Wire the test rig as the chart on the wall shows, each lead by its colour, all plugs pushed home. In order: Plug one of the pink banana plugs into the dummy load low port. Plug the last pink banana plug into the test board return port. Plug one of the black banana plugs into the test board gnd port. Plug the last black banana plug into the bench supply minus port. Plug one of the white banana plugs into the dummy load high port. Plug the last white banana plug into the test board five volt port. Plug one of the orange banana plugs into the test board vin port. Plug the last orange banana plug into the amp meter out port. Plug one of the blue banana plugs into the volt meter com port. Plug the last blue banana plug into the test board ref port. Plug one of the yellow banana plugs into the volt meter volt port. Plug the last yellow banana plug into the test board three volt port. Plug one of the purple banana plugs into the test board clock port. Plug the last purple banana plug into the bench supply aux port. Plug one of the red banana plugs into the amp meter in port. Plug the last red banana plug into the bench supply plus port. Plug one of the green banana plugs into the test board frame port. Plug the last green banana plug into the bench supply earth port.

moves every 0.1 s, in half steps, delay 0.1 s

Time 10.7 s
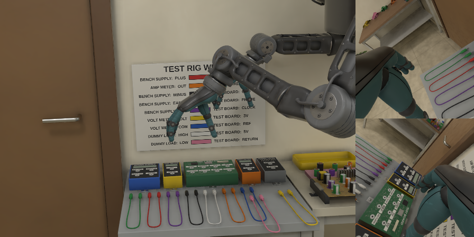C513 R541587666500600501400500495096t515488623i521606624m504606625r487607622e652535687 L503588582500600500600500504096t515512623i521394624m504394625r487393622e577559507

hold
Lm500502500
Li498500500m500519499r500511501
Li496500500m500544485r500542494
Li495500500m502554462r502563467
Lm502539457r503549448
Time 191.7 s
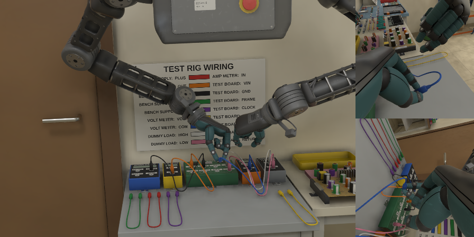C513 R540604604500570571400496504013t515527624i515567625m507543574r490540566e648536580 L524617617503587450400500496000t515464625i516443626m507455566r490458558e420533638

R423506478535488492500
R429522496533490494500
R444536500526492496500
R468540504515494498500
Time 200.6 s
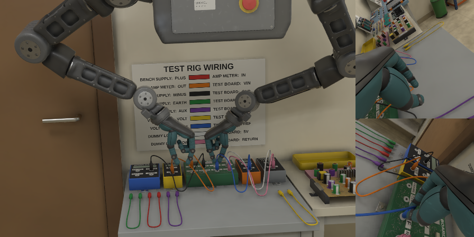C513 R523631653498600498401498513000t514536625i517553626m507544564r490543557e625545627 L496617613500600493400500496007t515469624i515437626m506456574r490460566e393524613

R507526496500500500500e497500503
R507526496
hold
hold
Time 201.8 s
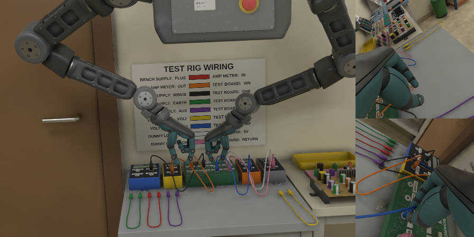C513 R523632652498600497401498513008t515530624i516562626m507544571r490540564e626545628 L495617612500600493400500496007t515469624i515437626m506456574r490460566e393524613

R499420487504500499500t500498500m499499503
R500416461509498498500
R502440422519496499500
R504468398527496499500
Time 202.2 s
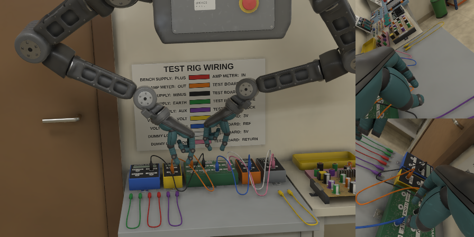C513 R523615648498600503401498512013t515527624i515567626m506543574r490540566e633542623 L496617612500600493400500496007t515469624i515437626m506456574r490460566e393523613

R503488383530496497500
R503494383532494498500
R505496386533494498500
R505496384534496496500
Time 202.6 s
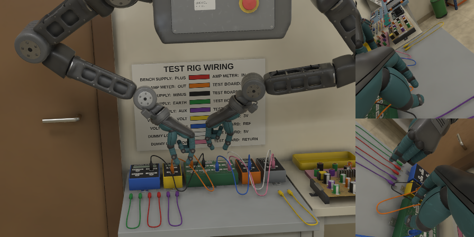C513 R524612625499597524400497508013t515527624i515567626m506543574r490540566e637547602 L495617613500600493400500496007t515469624i515437626m506456574r490460566e393523613

R505496384532496496500
R511496387532494498500e507496407
R536496402533494498500e524472422
R560498418533496498500e539454438 L504500501
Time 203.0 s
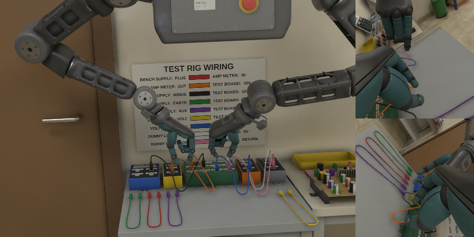C513 R528611600499588548400497504013t515527624i515567626m506543574r490540566e640545582 L495617612500600493400500496007t515469624i515437626m506456574r490460566e393524613

R578498452530496497500 L514500502
R583500482528496497500 L528502503500498500500
R593500499530494497500 L558502509502498500500
R601502501530494497500 L582504509502498500500
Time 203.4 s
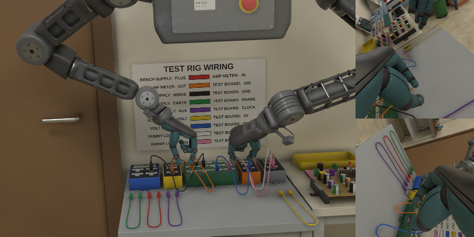C513 R542610594499578563400498501013t515527624i515567626m506543574r490540566e650532578 L499617613500600493400500495007t515469624i515437626m506456574r490460566e397528615

R609502503532496498500 L601502509502498500500
R609502503532496498500 L605502510502496500500
R609508503533496498500 L605504510502496500500e584562528
R606514505532496498500 L603504510502496500500e586554526
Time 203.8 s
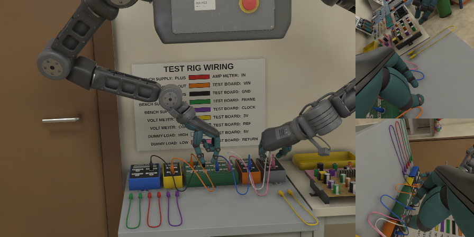C513 R565610595498562578400500497013t515527624i515567626m506543574r490540566e658520581 L520618615500600494400500493007t515469624i515437626m506456574r490460566e413542621

R580526510523496498500 L588502510e576542519
R549538511513498499500 L570500508502498499500e563532512
R518536509 L559502505e555524510
R505524505 L561502505502498500500
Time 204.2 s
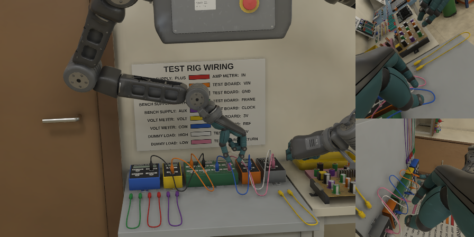C513 R580616597496550586400501495013t515527624i515567626m506543574r490540566e658520582 L538618617500600495400500491007t515469624i515437626m506456574r490460566e427549624

R501512502 L580502508504498501500
L601504509
R500500500 L611504510502498499500
L611506512502496499500
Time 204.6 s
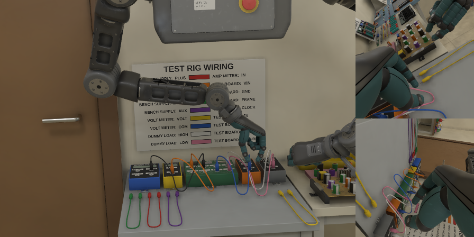C513 R580618597497550586400501496013t515527624i515567626m506543574r490540566e657521582 L559619619500600497401500490007t515469624i515437626m506456574r490460566e446555626

L602522514502496500500e604514498
L589542515502496500500e597508494
L559564513504496499500e570508485
L528576511e545510477
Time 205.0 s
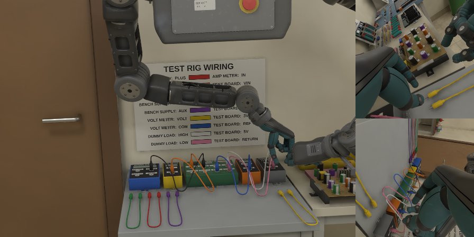C513 R580618597497550586400501496013t515527624i515567626m506543574r490540566e657521582 L576625622500600498401499487007t515469624i515437626m506456574r490460566e465557624

L506568508e524514469
L500546506e511514466
L500522502
hold
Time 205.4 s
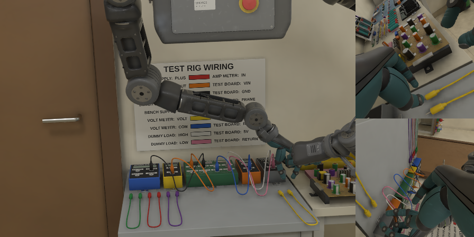C513 R580618597497550586400501496013t515527624i515567626m506543574r490540566e657521582 L579637623500600499401500487007t515469624i515437626m506456574r490460566e469559619

hold
L498500500
hold
hold
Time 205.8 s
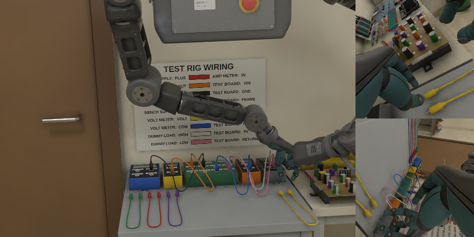C513 R580618597497550586400501496013t515527624i515567626m506543574r490540566e657521582 L578638623500600500401500487007t515469624i515437626m506456574r490460566e469559618

L507522496e515508481
L512542493502502500500e528512464
L511546490e529512460
L505538497e521510466
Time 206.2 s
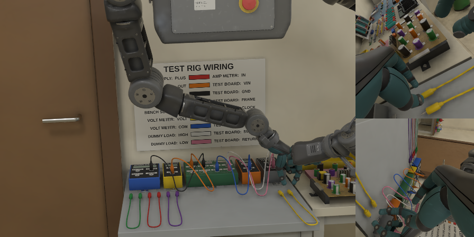C513 R580618597497550586400501496013t515527624i515567626m506543574r490540566e657521582 L580643622500600500401500488007t515469624i515437626m506456574r490460566e473561613

L500528502e514506479
L500516500
L500506500
hold
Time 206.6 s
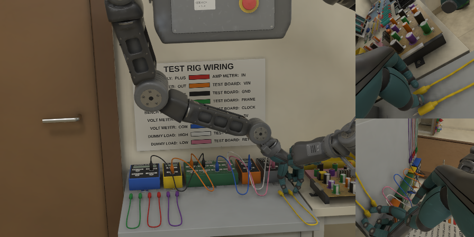C513 R580618597497550586400501496013t515527624i515567626m506543574r490540566e657521582 L581648623500600500401500488006t515469624i516439625m506456574r490460566e475562610

L496506499
hold
Lt500495500i500504500
hold
Lt500494500i501505500
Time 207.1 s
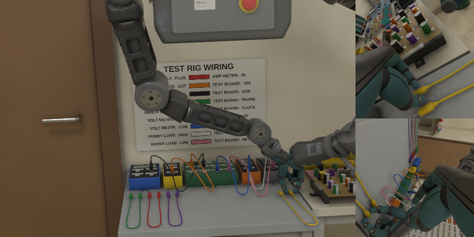C513 R580618597497550586400501496013t515527624i515567626m506543574r490540566e657521582 L581648622500600500401501488004t515467625i516440626m506456574r490460566e475562610

Lt500495500i501506500
Lt500496499i500504499
Lt500492497i501508497m500500498r500500498
L494506500t501490496i502511495m500500497r500500497
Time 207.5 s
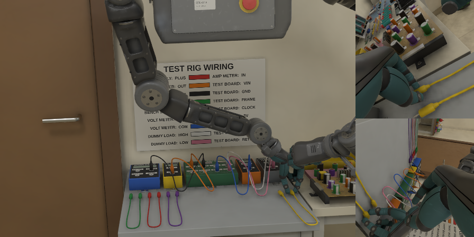C513 R580618597497550586400501496013t515527624i515567626m506543574r490540566e657521582 L581647623501600501401501488001t515465625i516442626m506456574r490460566e475562610

R499502504 L494492499i502510496m500500497r500500497
R500504506 L494476499498500501500t501489497i502511497m500500497r500500497
R501506511 L498460500485502500500m500500497r500500497
R503508511 L502454500471504499500m500500497r500500497
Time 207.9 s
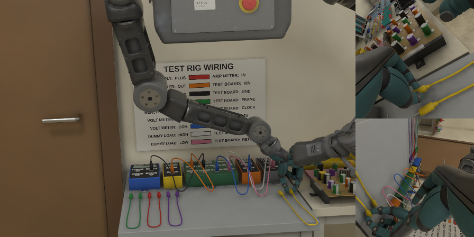C513 R580618598497550586400501496013t515527624i515567626m506543574r490540566e657521582 L580643622500600496401500488000t515464624i516443626m506456570r490460561e473562612

R503508513 L500454498464506497500
R503506513 L500458494462506496500m500500497r500499497
R501506511 L501458490462504496500
R503506511 L502458490460504496500t502489496m500500497r500499498
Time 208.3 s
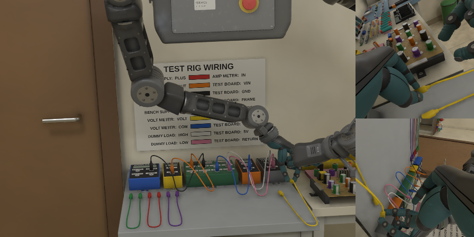C513 R580620600496550586400501495013t515527624i515567626m506543574r490540566e657521583 L580635620501596474400499492000t515464625i516443626m506456567r490459558e471559619

R503506511 L503462488464506497500
R501506511502500500500 L502470490470504496500m500500497r500499499
L501482494480502497500
L499494498
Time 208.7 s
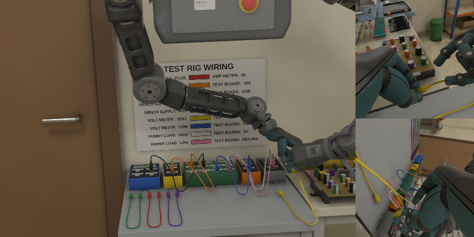C513 R581621603496550587400501495013t515527624i515567626m506543574r490540566e657522583 L581628617503588452400500495000t515464624i516443626m506456564r490458557e473558621

hold
hold
hold
hold
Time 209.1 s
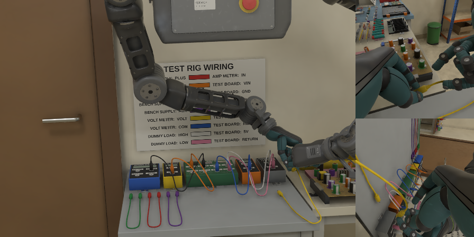C513 R581621603496550587400501496013t515527624i515567626m506543574r490540566e657522583 L580627617503587450400500495000t515464624i516443626m506456563r490458556e473558621

hold
hold
hold
hold
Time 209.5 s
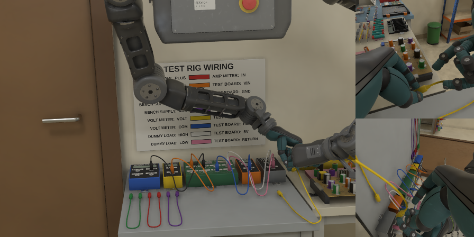C513 R581621603496550587400501496013t515527624i515567626m506543574r490540566e657522583 L580627617503587450400500495000t515464624i516443626m506456563r490458556e473558621

hold
hold
R495518526t500506500i500494500
R492534546
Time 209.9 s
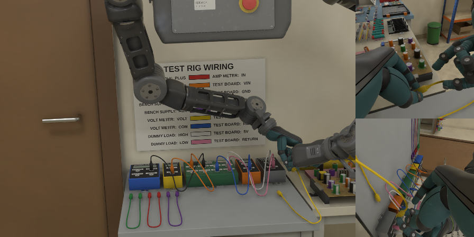C513 R581621603496550587400501495013t515527624i515567626m506543574r490540566e656523583 L581627617503587450400500495000t515464624i516443626m506456563r490458556e473558621

R492528539t500505500i500494500
Rt500504500i501494500
Rt500504500i501494500
R502500500t500504500i501493500
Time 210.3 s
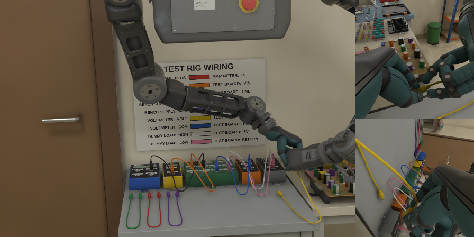C513 R580626609496550587400501496002t515534624i516559626m506543574r490540566e655525584 L580627617503587450400500495000t515464624i516443626m506456563r490458556e473558621

Rt500505500i501494500
Rt500505500i500499499
Rt500502499i501495498
Rt500506498i501490497m501500498r500500499
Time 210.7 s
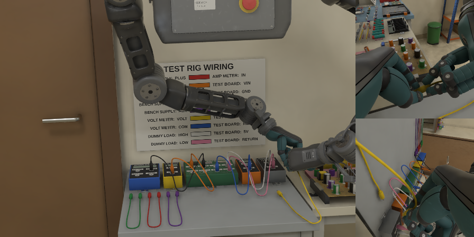C513 R580626609496550587400501495000t515537625i516555626m506543574r490540566e655525584 L581627617503587450400500495000t515463624i516442626m506456563r490458556e473558621

Rt501511497i502487496m501500497r500500497
Rm500500497 Lt501491497i501512495m500499500r499499499
Rm500500497r500500497
Rm500500497r500500497
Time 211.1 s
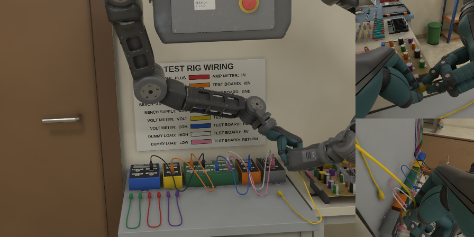C513 R580626609496550587400501495000t515536625i517552626m506543571r490540563e655525584 L581627617503587450400500495000t516463624i516442626m506455563r490457556e473558621

hold
Rm500500497r500500497 Lt501491498i502511497
Lt501496499i501505499
Rm500500497r500501498 Lt500501500i500499500
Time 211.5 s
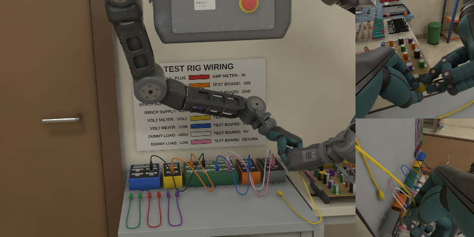C513 R580626609496550587400501495000t515536625i517552626m506543568r490540559e655525584 L581627617503587450400500495000t516463624i516442626m506455563r489457555e473558621

Lt500503500i500498500
Rm500501498r500501499 Lt500504500i499497499
hold
Rm500501498r500501499
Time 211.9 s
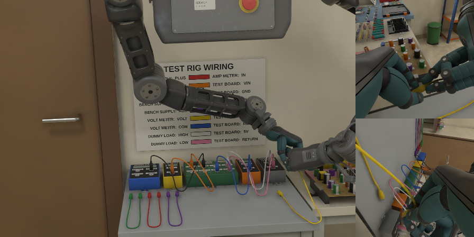C513 R580626609496550587400501496000t515536625i517552626m506544565r490542558e655525584 L580627617503587450400500495005t516467624i515438626m506455563r489457555e473558621

Li500499500
hold
Lm500499503r500502504
L500498502m500501507r500501505
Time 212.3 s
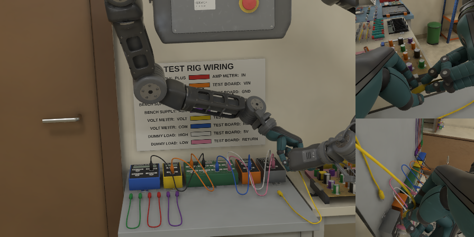C513 R580626609496550587400501496000t515536625i517552626m506545563r490542557e655525584 L580627617503587450400500495006t516468624i515438625m506455563r489457556e473558621

R500490485493506502500 L500500502502500500500t500501500m500501504r501501505
R500478467483516502500 L498502501504500501500m500501506r501501506
R504472460479520503500 L491508502514498503500m500501505
R508474467481518503500 L482516506526496503500m500500505r500501504
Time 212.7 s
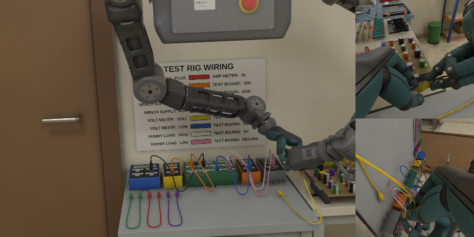C513 R580623605502556583400500503000t515536625i517552626m506545563r490542557e657522583 L580628617502588452400500495007t515469624i515437626m507456570r490459563e471558621

R516476479483516502500 L477522511534496503500
R520474485485514502500 L475524508536496503500
R527474490485514502500 L478524507536494503500
R530476495485516502500 L478524507536494503500
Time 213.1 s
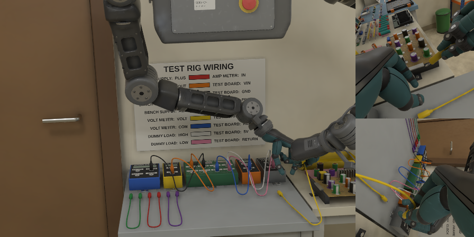C513 R584618600510566574401499514000t515536625i517552626m506545563r490542557e660515583 L575632620501597475400499491007t515469624i515437626m507456574r490460566e464560619

R529480499485516502500 L478522507534496503500
R527482501485514502500 L480520507532496504500
R520488501 L486516507522496504500
R510494501496504499500
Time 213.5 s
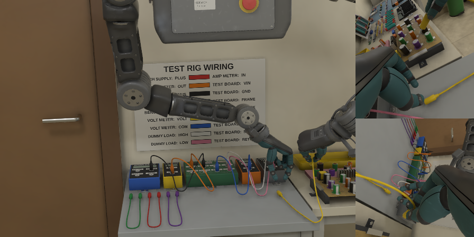C513 R591614599516574565403500525000t515536625i517552626m506545563r490542557e662509585 L571637622499600499401499487007t515469624i515437626m507456574r490460566e461562613

hold
R498500501500500500500
hold
hold
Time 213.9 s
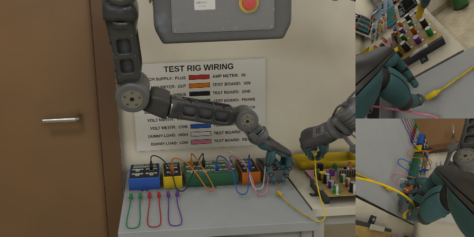C513 R591614600517575564403500525000t515536625i517552626m506545563r490542557e662508585 L571637623499600500401499487007t515469624i515437626m507456574r490460566e461562613

hold
L500522494500502498500e504500501
L501544490e512502495
L500548492e515504491
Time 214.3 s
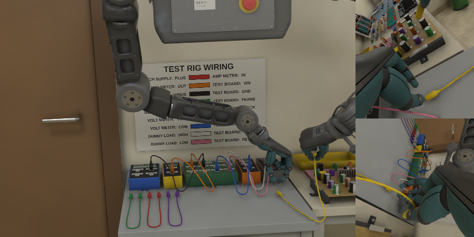C513 R591614600517574565403500525000t515536625i517552626m506545563r490542557e662509585 L571640622500600500401500488007t515469624i515437626m507456574r490460566e462562613

L501536496e514502493
L500526500
L500516498
L500508498
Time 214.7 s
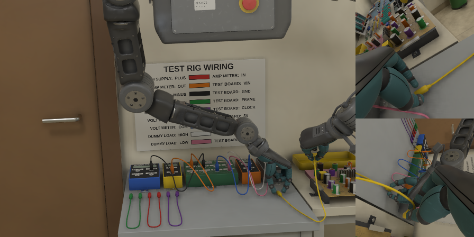C513 R591614600517574565403500525000t515536625i517552626m506545563r490542557e662508585 L571648622500600500401500488007t515469624i515437626m507456574r490460566e464563612

hold
hold
Lt499495500i500504500
hold
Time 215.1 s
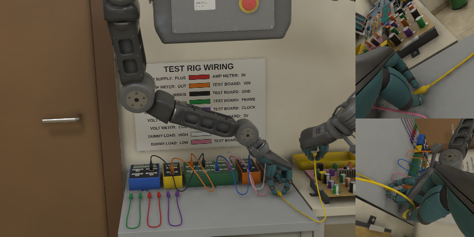C513 R591614600517574565403500525000t515536625i517552626m506545563r490542557e662509585 L571648621501600500401501488005t515468624i515439625m507456574r490460566e465563612

Lt500495500i501505500
Lt500495500i501506500
Lt500498499i500503499
Lt501494498i501507497m500500499r500500498
